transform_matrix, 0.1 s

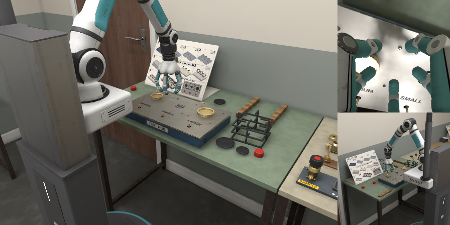R 529 27 107, 0 0 -100, -58 -81 0, 62, tips 0 -40 146, 37 -12 146, 23 31 146, -23 31 146, -36 -12 146. Base. Camera -418 -760 632, 68 57 -47, 63 -77 -3
matrix: 0.813 -0.583 -0.003 0.529 -0.583 -0.813 -0.002 0.027 -0.001 0.003 -1.000 0.107; gripper: 0.062; thumb: 0.000 -0.040 0.146; index: 0.037 -0.012 0.146; middle: 0.023 0.031 0.146; ring: -0.023 0.031 0.146; little: -0.036 -0.012 0.146
base: 0.000 0.000 0.000

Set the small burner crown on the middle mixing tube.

matrix: 0.860 -0.510 -0.004 0.562 -0.510 -0.860 -0.003 -0.011 -0.002 0.005 -1.000 0.102; gripper: 0.067; thumb: 0.000 -0.041 0.147; index: 0.040 -0.013 0.147; middle: 0.024 0.033 0.147; ring: -0.025 0.034 0.147; little: -0.040 -0.013 0.147
